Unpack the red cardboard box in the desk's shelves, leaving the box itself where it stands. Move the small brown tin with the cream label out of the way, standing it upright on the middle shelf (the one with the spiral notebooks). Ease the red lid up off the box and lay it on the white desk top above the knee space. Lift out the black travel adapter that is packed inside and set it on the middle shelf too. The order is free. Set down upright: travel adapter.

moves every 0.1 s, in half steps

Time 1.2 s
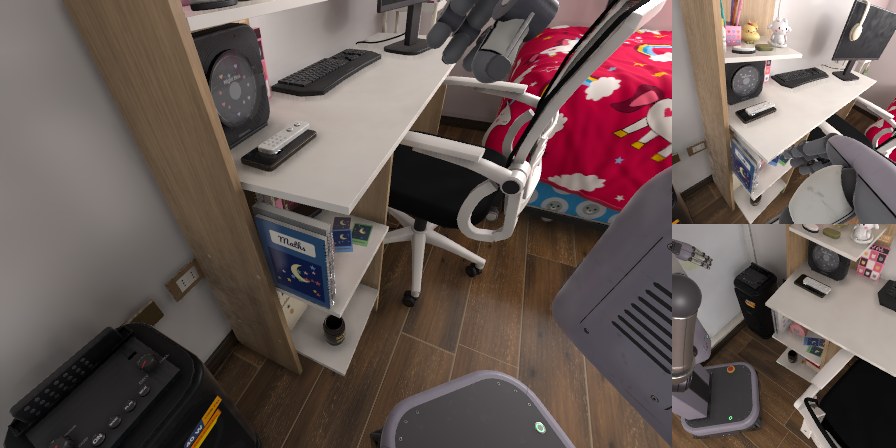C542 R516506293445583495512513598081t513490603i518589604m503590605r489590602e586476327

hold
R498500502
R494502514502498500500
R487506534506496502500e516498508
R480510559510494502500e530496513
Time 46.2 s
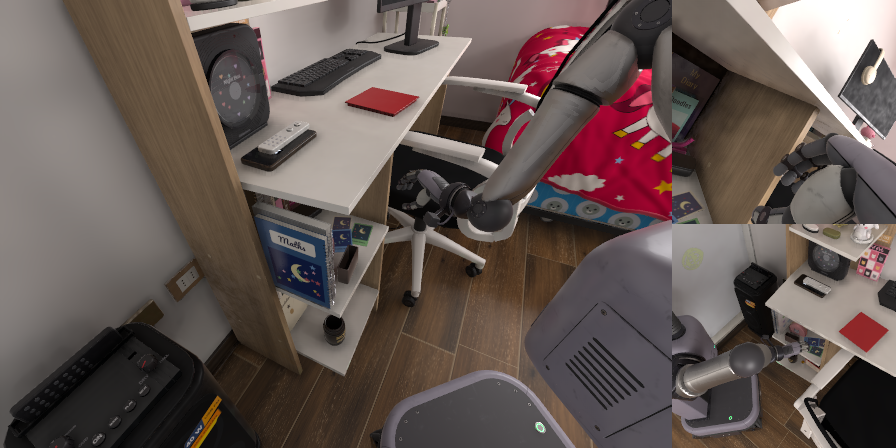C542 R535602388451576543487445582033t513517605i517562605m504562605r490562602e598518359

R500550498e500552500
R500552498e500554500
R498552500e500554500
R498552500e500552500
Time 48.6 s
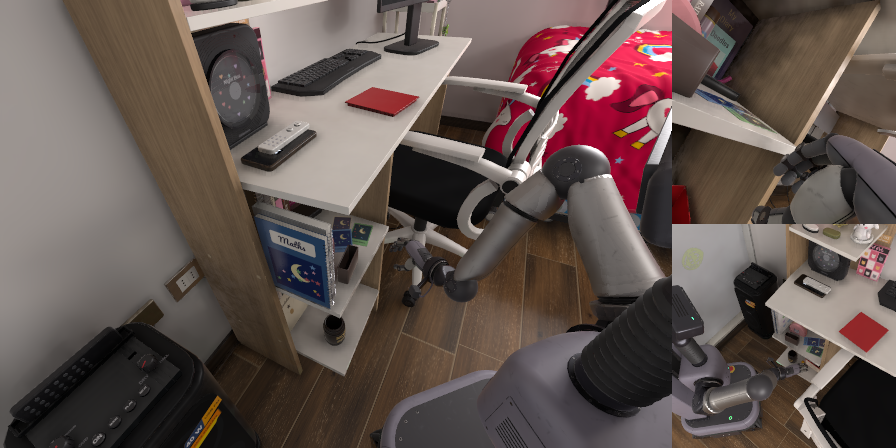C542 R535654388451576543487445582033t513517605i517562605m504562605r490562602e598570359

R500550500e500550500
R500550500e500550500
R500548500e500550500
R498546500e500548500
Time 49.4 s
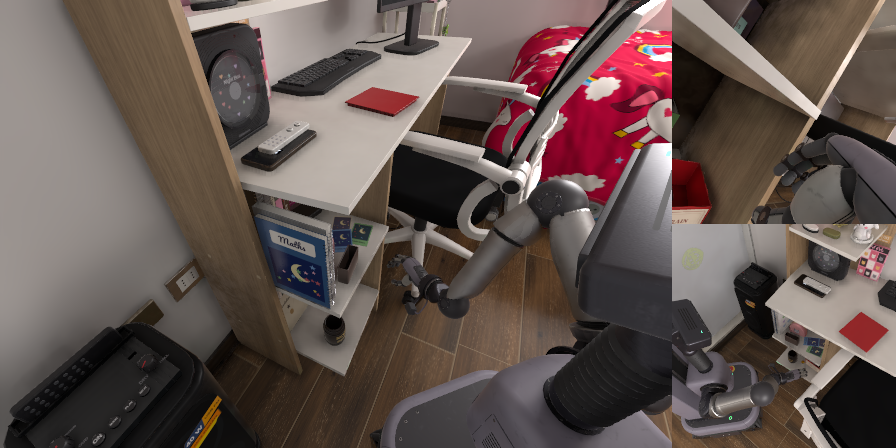C542 R535671388451576543487445582033t513517605i517562605m504562605r490562602e598587359

R500550498e500552498
R500546498e504548496
R500538500e506542494
R500530500e504534496
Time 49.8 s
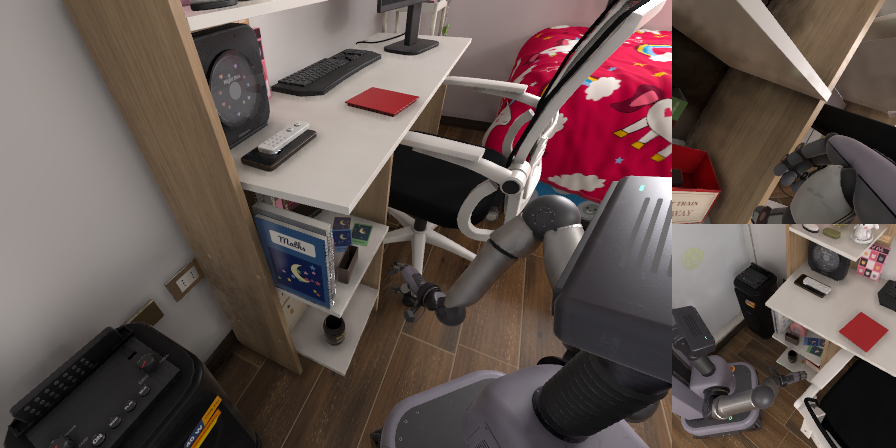C542 R535679388451576543487445582033t513517605i517562605m504562605r490562602e598595359

R500520500e502524498
R500512500
hold
hold
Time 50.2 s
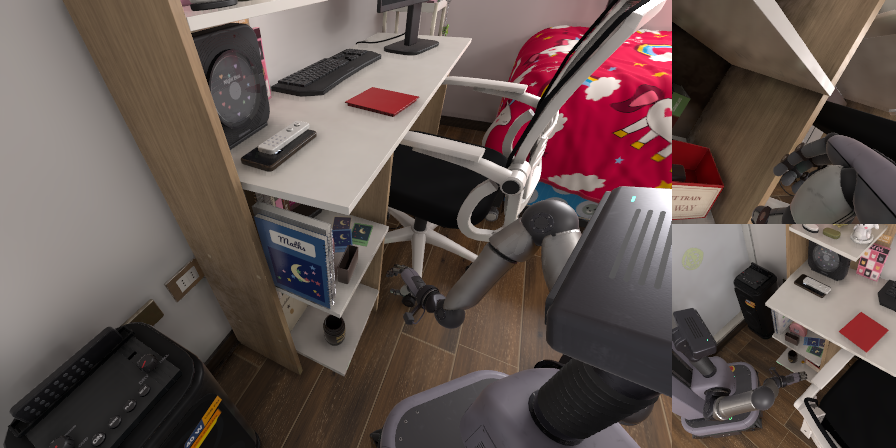C542 R536681388451576543487445582033t513517605i517562605m504562605r490562602e599598358

R496504502500502500500t500499500i500501500m500501500r500501500
R478512509496508504500t500491500i500509500m500509500r500509500
R453524519492514510500t500486500i500514500m500514500r500514500
R425540530486522516500
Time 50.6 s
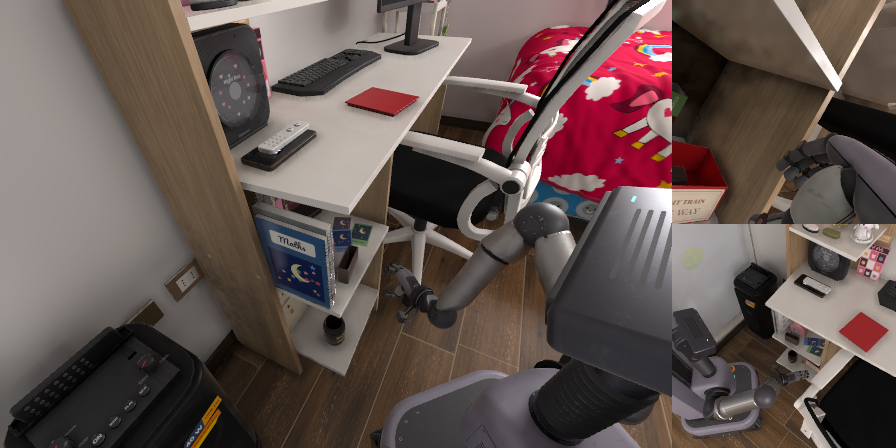C542 R531683390451575543493447584052t513507605i517572605m504572605r489573602e596600359

R405550541479530517500
R393556547477534519500
R386558553475536521500
R386558555473534521500
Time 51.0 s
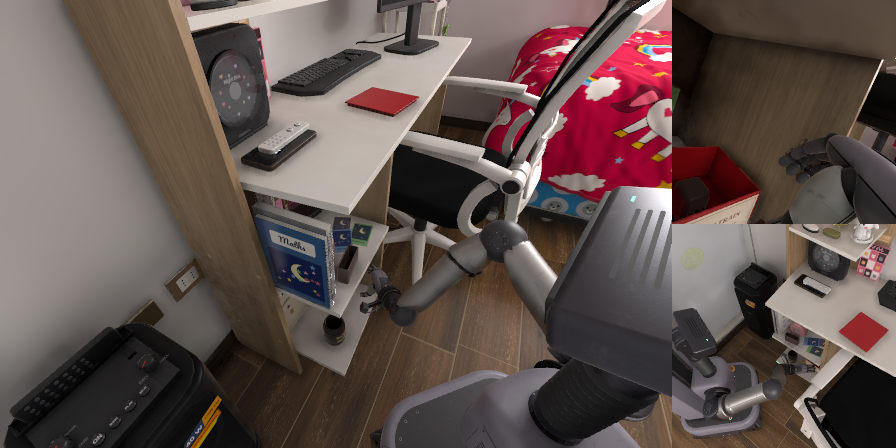C542 R513692398451576543515459590061t513503605i517576605m504576605r489576602e584613362

R386556561471532521500
R392556563465524519500
R402556565464518515500
R420550556468510513500
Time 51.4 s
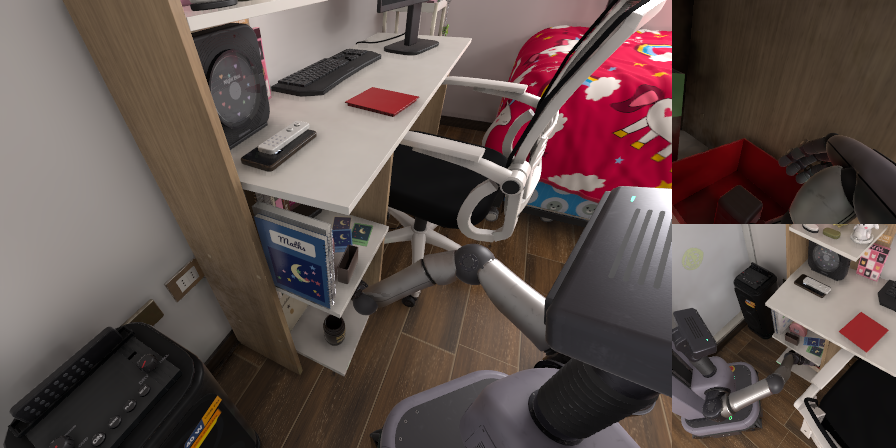C542 R495702408449579535531479593061t513503605i517576605m504576605r489576602e572630361

R441540540476506509500
R465524523486502508500
hold
hold
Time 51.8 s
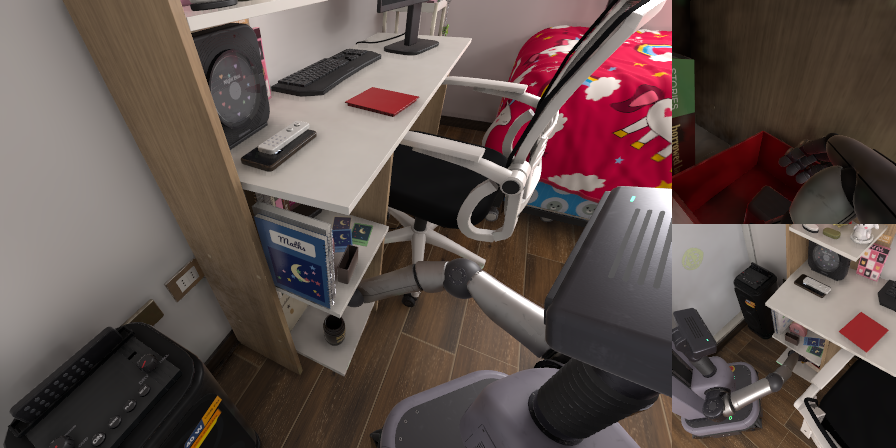C542 R489707411447580528534489594061t513503605i517576605m504576605r489576602e568639358

hold
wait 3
R502498502
R502500504
hold
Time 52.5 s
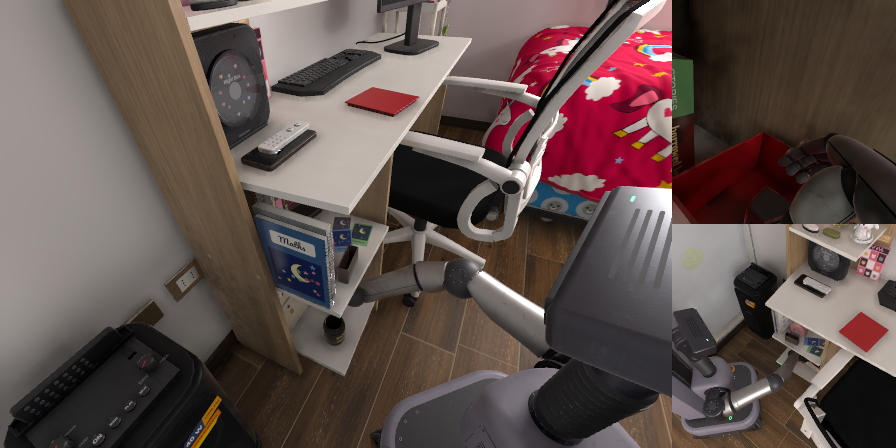C542 R489707412446579529533489594061t513503605i517576605m504576605r489576602e568639358

hold
hold
hold
R500506500496500498500t500505500i500495500m500495500r500495500
R500512500492500498500
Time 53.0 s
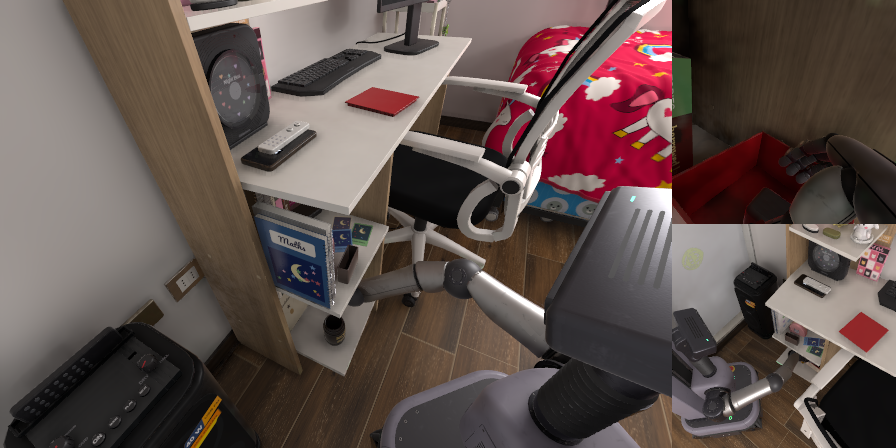C542 R489707412447580528533489594059t513503605i517575605m504575605r489575602e568639358

R498518500490500496500i500495500m500495500r500495500
R498520502488500498500t500504500i500495500m500495500r500495500
R500522502488500496500t500504500i500495500m500495500r500495500
R500520502488500498500t500504500i500495500m500495500r500495500
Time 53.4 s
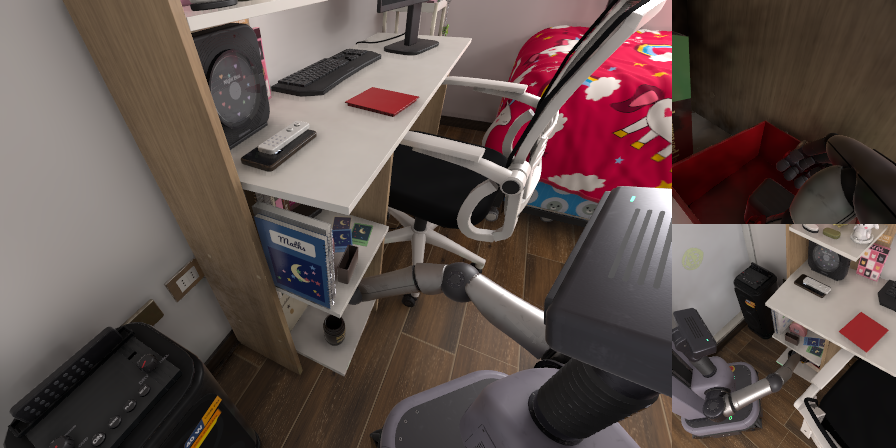C542 R489711412448582523533495594047t513509605i517568605m504568605r490568602e567642358

R500520500488500498500t500504500i500495500m500495500r500495500
R498518500490500498500t500504500i500495500m500495500r500495500
R500512500t500504500i500495500m500495500r500495500
Rt500504500i500495500m500495500r500495500
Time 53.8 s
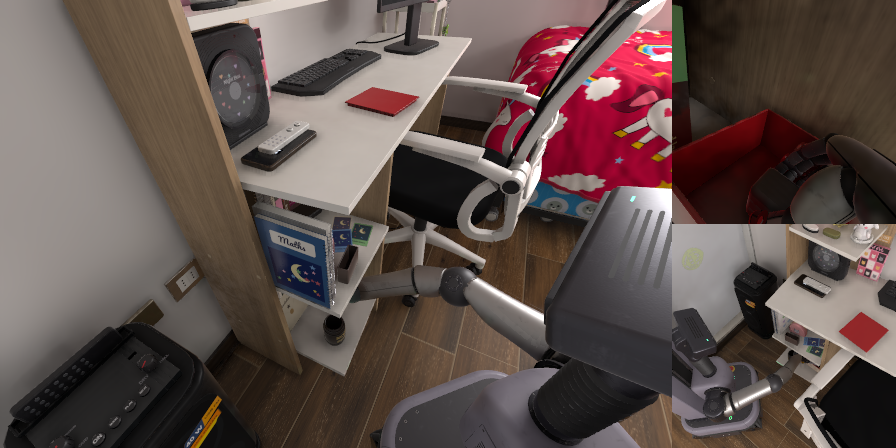C542 R489714412450585518533500594036t513513605i517562605m504562605r490562602e566645357

Rt500504500i500495500m500495500r500495500
Rt500501500i500498500m500495500r500495500
Rt500499500i500501500m500495500r500495500
R500496500t500507499i500497499m500499499r500495500
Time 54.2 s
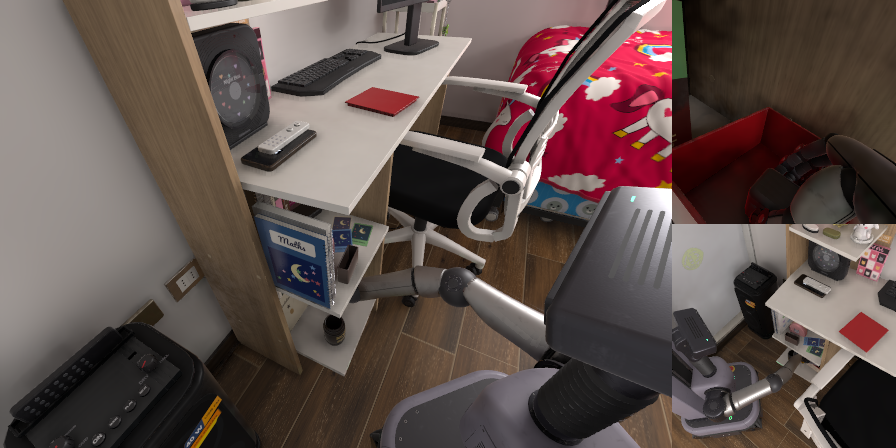C542 R489714412450585518533500594033t513514605i517560605m504557606r490556602e566645357

R500486500506500500500t501517497i500492498m500498498
R500474498512500502500t502525494i500487497m500496498r500497499
R500462498518500505500t501524494i500487497m500494498r500496499
R500458498520500507500t501524493i500486496m500493498r500495498
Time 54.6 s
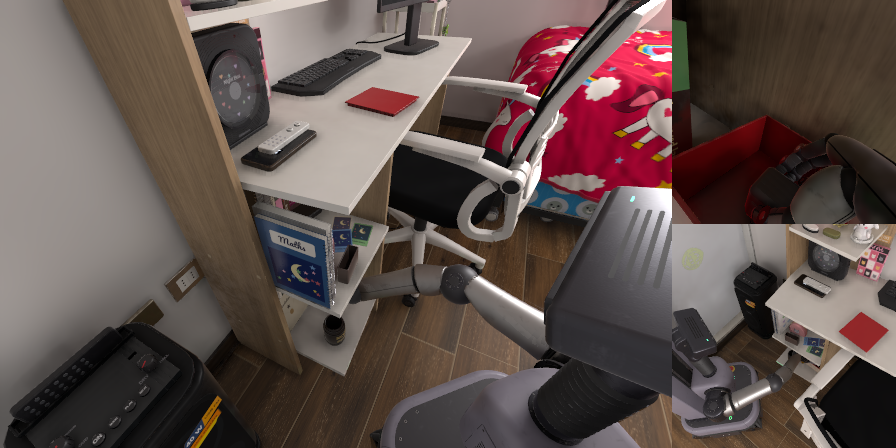C542 R489711412449583522533495594029t513517605i518559605m504558605r489555603e567642357

R500458498520500507500
R502462498518500505500
R500474498512500502500r501496499
hold
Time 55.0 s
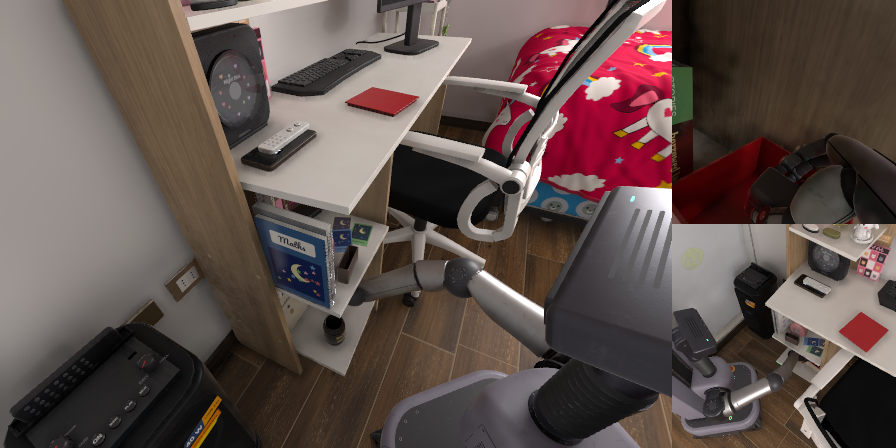C542 R489705412446579531534487593029t514516605i518558605m503557605r489555602e568638358

hold
hold
R516478494504496496500
R532458489506490492500
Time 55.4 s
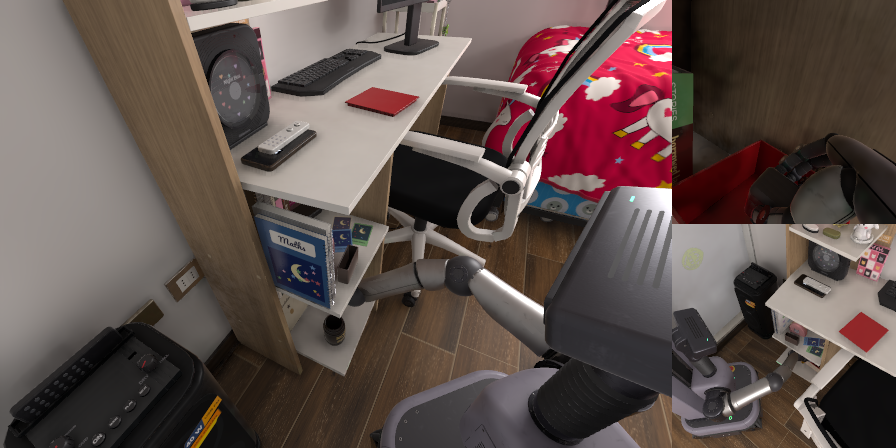C542 R490703412447579531533485593029t514516605i518558605m503557605r490555602e568637358

R557434482510482486500
R575424472510476484500
R593424461511470482500e597392521
R603434451508468484500t500523493
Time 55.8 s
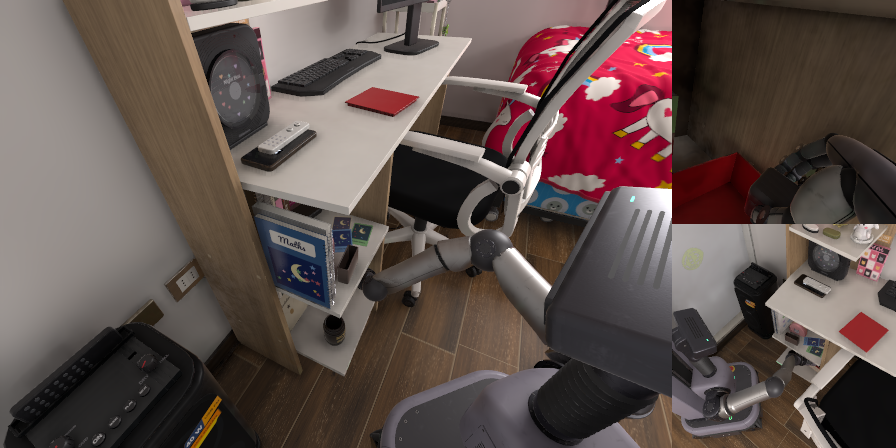C542 R503691407450581529518476596029t514516605i518558605m503557605r490555602e579620363

R608444441504470486500
R606446433502476490500
R598436433498482494500
R590422437496490494500
